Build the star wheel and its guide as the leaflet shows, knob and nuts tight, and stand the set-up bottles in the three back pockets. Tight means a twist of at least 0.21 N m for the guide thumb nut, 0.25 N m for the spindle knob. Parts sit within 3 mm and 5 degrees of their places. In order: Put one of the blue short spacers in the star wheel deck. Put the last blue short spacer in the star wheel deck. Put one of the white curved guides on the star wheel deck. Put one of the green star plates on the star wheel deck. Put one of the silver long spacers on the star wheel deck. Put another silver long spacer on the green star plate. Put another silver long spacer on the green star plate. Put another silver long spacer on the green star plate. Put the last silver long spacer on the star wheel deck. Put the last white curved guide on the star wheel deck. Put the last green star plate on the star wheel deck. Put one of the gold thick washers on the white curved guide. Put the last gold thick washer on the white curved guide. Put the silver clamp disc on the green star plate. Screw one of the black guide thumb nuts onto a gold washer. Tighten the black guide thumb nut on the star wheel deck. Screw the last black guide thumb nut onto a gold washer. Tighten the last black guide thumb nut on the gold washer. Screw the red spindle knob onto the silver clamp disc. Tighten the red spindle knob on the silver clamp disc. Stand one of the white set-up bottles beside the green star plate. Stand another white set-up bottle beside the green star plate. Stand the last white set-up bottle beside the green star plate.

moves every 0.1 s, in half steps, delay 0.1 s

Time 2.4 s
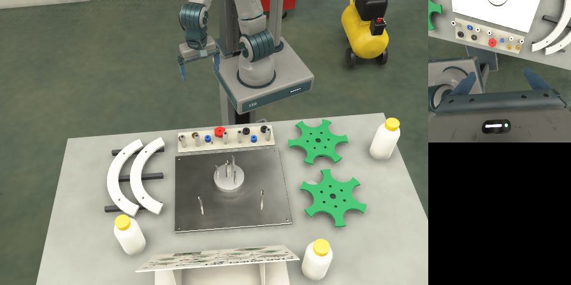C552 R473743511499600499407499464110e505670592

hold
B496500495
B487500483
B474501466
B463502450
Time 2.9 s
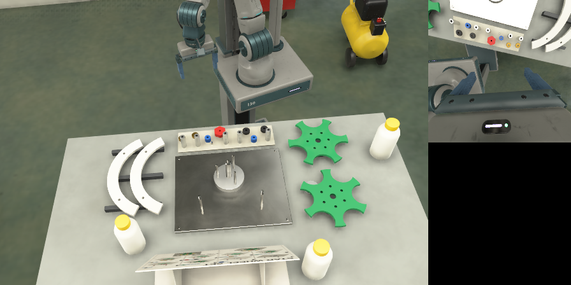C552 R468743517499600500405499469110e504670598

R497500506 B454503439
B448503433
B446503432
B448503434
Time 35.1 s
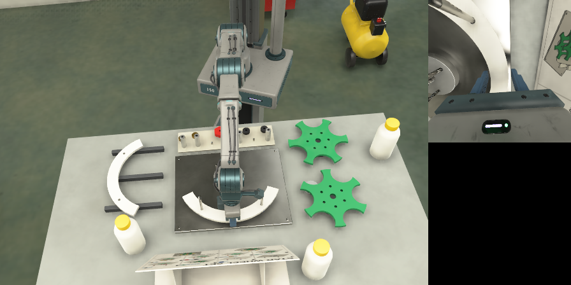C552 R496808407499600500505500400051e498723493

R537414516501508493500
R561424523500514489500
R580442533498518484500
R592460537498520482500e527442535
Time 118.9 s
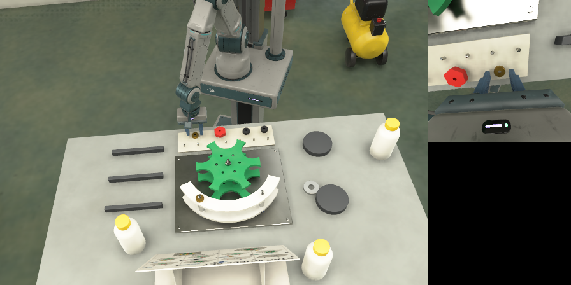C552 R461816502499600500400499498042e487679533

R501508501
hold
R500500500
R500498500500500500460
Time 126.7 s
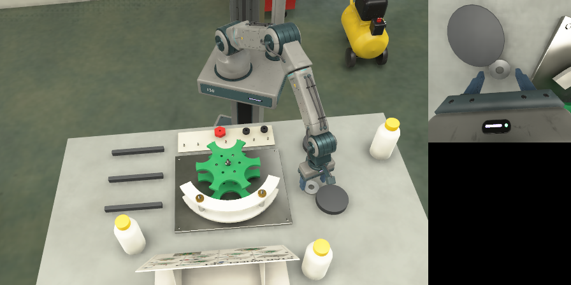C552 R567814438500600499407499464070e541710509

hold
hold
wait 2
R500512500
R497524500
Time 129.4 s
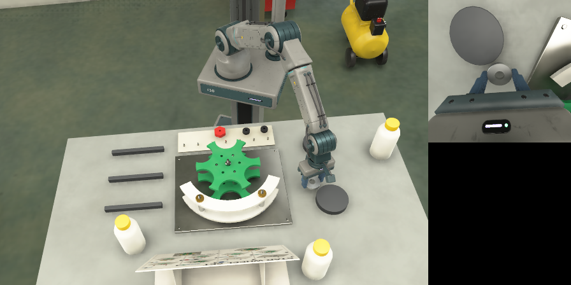C552 R567806438500600499407500464054e539704512

R431418511501498499500e458444529
R410436515e451446528
R398450516e447452526
R394462517
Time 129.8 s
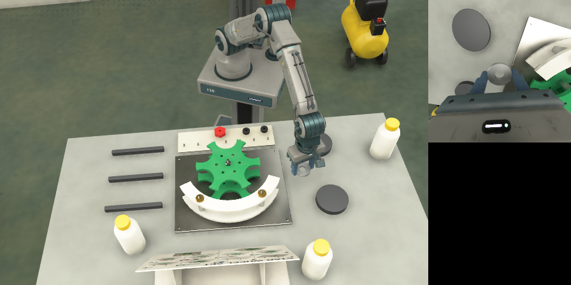C552 R554791440501600499407500463054e532695517

R394468517501498501500
R391472517
R391474517
R390476519
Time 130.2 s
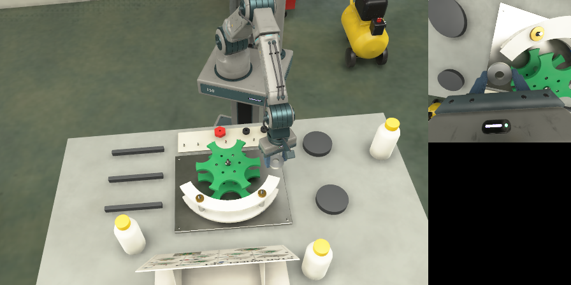C552 R528783443500600500407500462054e518685523

R391478517
R390480516500498500500
R394482517
R414490514
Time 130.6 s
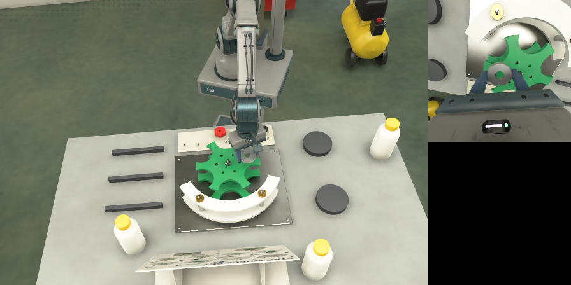C552 R507779447500600500408500462054e511682526

R441498509
R470508505
R490512502
hold
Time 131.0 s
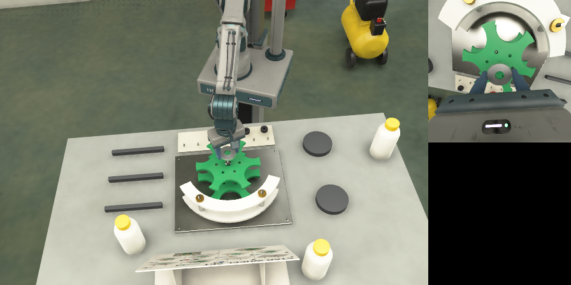C552 R493778449500600500408500461054e505681527

hold
hold
hold
hold
R500520500
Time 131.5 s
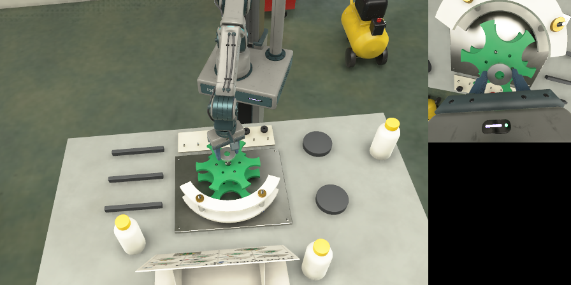C552 R493779449500600500408500462054e505681527

R501542499
R501550499
R500542500
R500530500
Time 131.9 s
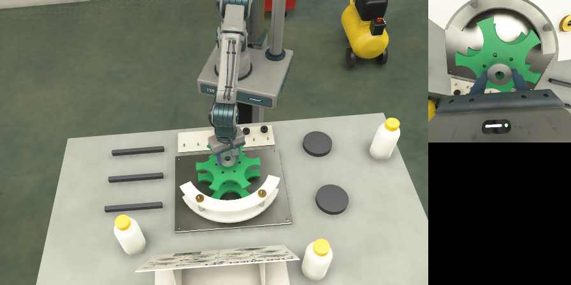C552 R494788448500600500408500462054e505684523

R500520500
R500514500499500501500e508504494
R500510500
R500506500
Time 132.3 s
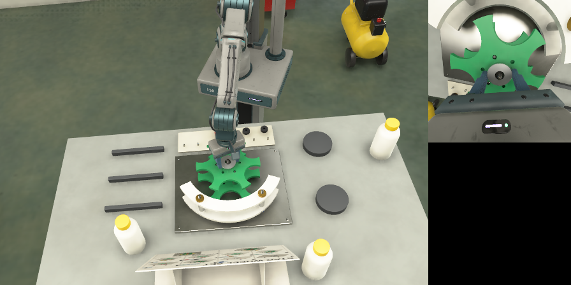C552 R494792448499600499408499461054e506685522

hold
hold
R500500500500500500514
R500500500500500500512
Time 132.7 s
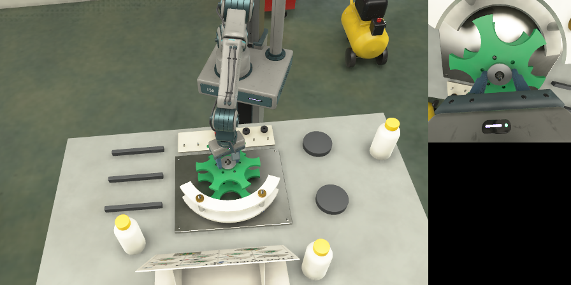C552 R494792448499600499408499462059e506685522

hold
hold
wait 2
R500474500
R503450506500500500477
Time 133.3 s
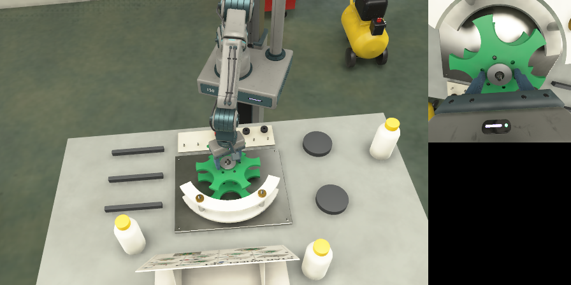C552 R494792448499600499408499462066e506685522

R519452532500498500500
R538470559500494500500
R551492577500494500500
R556510585500494500500
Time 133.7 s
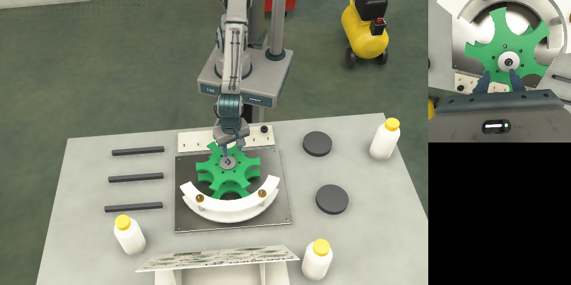C552 R501783459500600499409499459043e508677534

R558522590501494499500
R558526590501492499500
R558528587500492500500
R558532587501494501500
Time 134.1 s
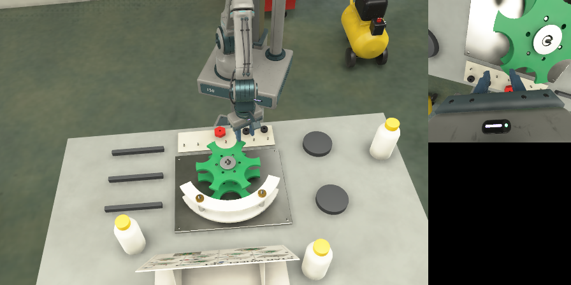C552 R511788476500600499411499455043e509673543

R556536585503494500500
R555542584501494499500
R551550580500494500500
R548558574500494500500
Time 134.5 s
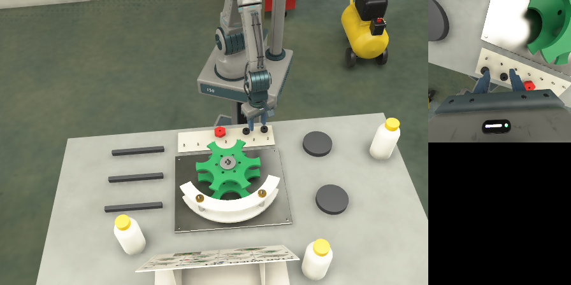C552 R523796494500600499413499451043e512670550

R536560555
R523556534501498499500
R510538515
R503522506
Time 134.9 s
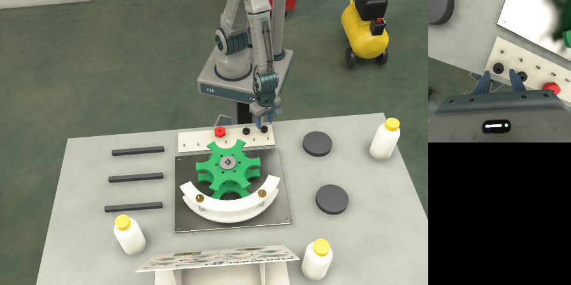C552 R530809504500600500414500448043e517672546

hold
hold
hold
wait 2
R500516500
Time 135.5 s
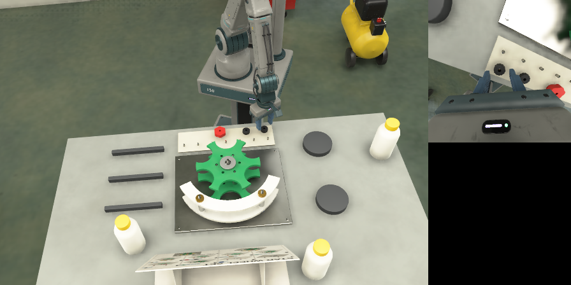C552 R530810505500600500414500448043e518673544

R500530500
R500530500
R500522500
R499514501
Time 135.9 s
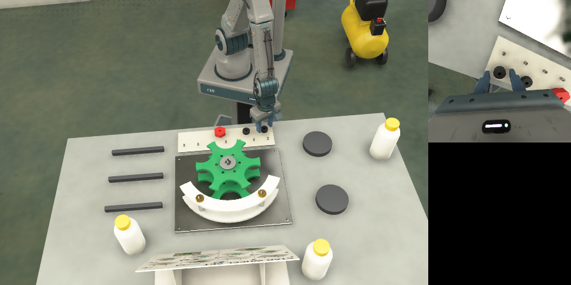C552 R531815505500600500414500448043e520676538

R499510499
hold
R500502500
R500500500500500500460
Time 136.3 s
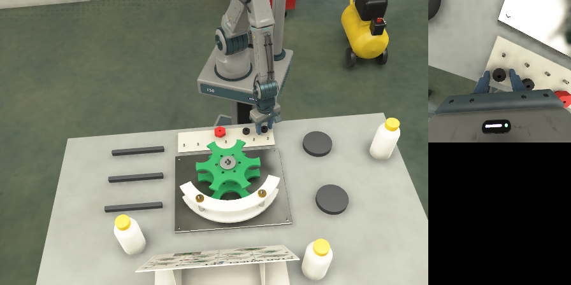C552 R530817504500600500414500448043e520677537

R500500500500500500460
R500500500500500500471
hold
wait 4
R499472501e500484531
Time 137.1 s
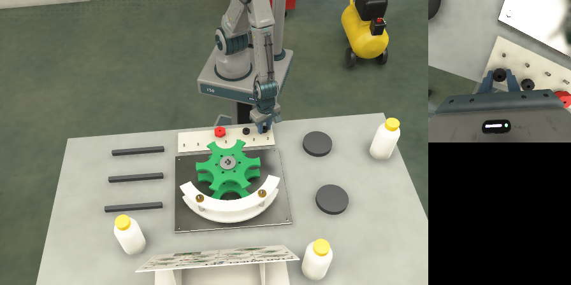C552 R531817504500600500414500448028e520677537

R500442497500498500500e490470560
R498420482500494500500e475468565
R494414460500490500500
R492422436500486500500
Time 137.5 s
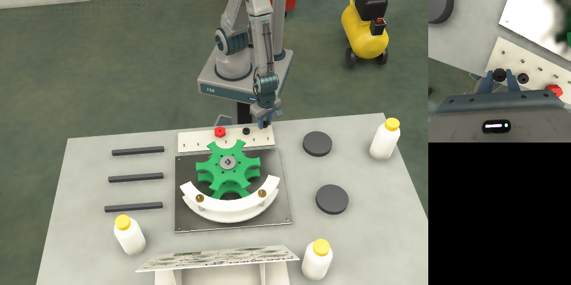C552 R530805502500600499416500446028e516671549

R490436421500482500500
R490450407500478500500
R487460401500478500500
R489466400499476501500
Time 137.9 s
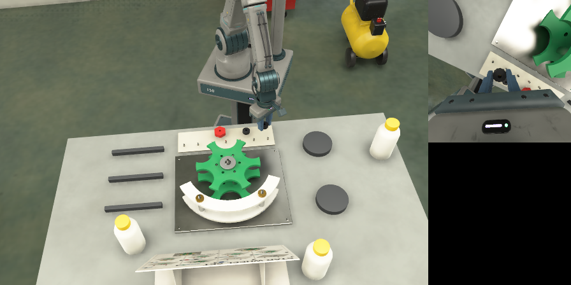C552 R528791484501600500424500435028e514672546

R489470400499476501500
R489474397500476500500
R487476396500476500500
R487478396499476499500
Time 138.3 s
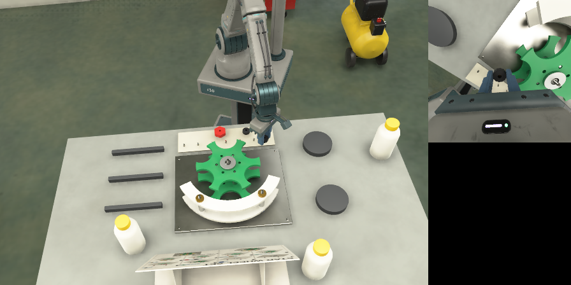C552 R526785463500600500437500422028e514678533

R489480397497476500500
R487482398499476501500
R489482397500474500500
R487484396499474499500e498560428
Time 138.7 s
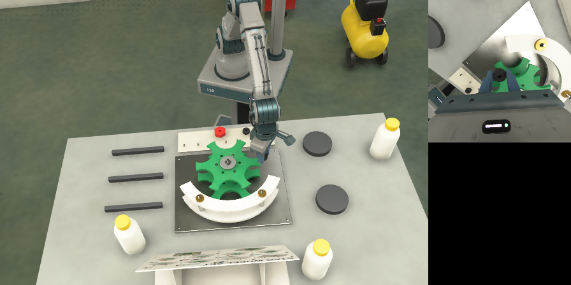C552 R523781443500600500450500413028e513685523

R487488398499476499500
R490494415497482500500
R493498435497486500500
R497502463500490500500
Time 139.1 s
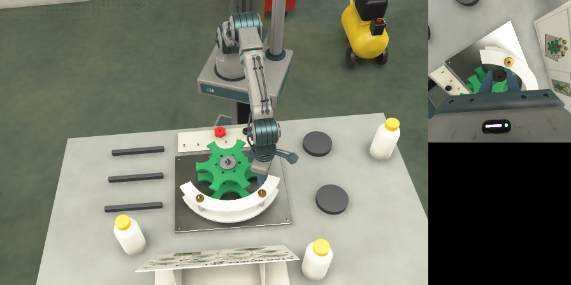C552 R521779422500600500466500406028e512699508

R498506484500496500500
R499504496
R500500500
hold
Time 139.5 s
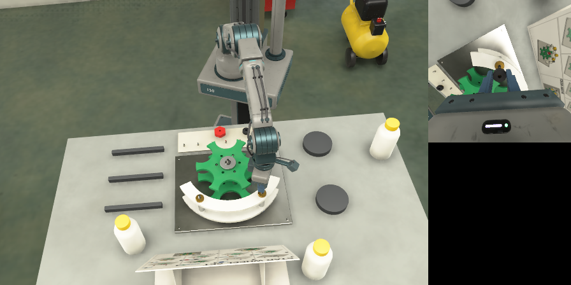C552 R520779417500600500470500405028e511704504

hold
hold
R500520500
R500540500
R500540500
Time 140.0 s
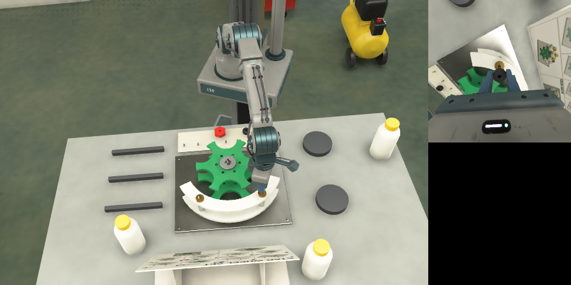C552 R521781417500600499470500405028e511704503

R500524500
R499516501
R499516501
hold
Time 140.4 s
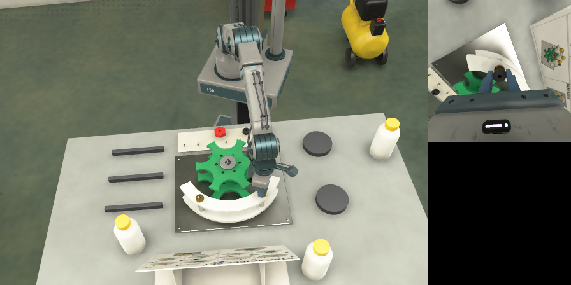C552 R521787417500600500470500405028e511706502

hold
R499502499500544500500
R499502499500588500500
R499502499500606500500
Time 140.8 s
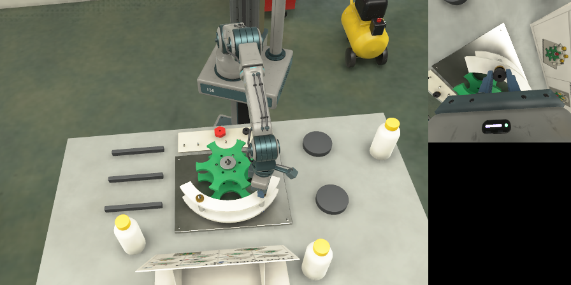C552 R521788417500600500459500409028e512706502

R499502499500606500500
R499502499500608500500
R499502499500608500500
R499502499500608500500
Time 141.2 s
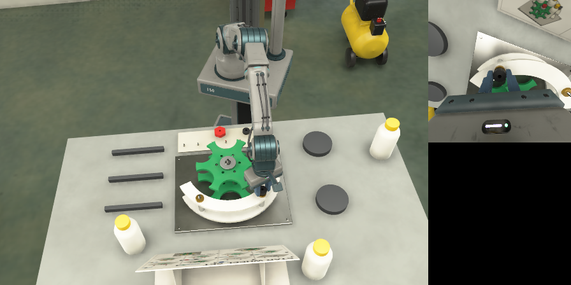C552 R521788417500600500407500464028e516707503

R499502499500608500500e530508501
R499502499500608500500
R499502499500608500500
R499502499500606500500
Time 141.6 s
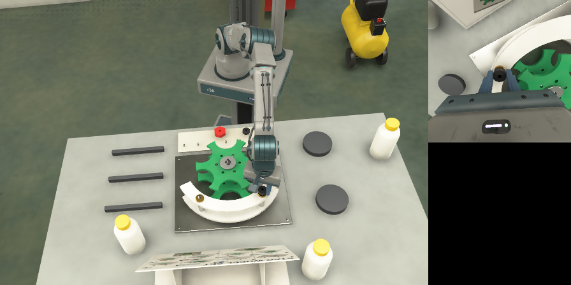C552 R521788417500600499409500541028e522708503

R499502499500606500500
R499502499500608500500
R499502499500608500500
R499502499500608500500
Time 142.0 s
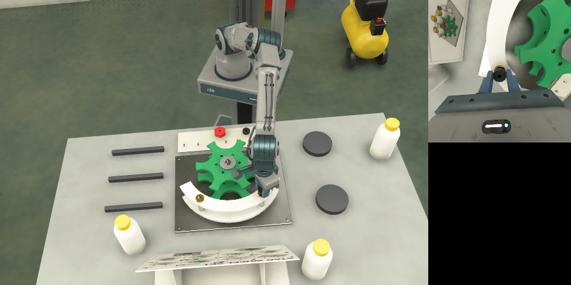C552 R521788417500600499474501597028e527710503

R499502499500608500500
R499502499500608500500
R499502499500608500500e527518498
R499500499500608500500
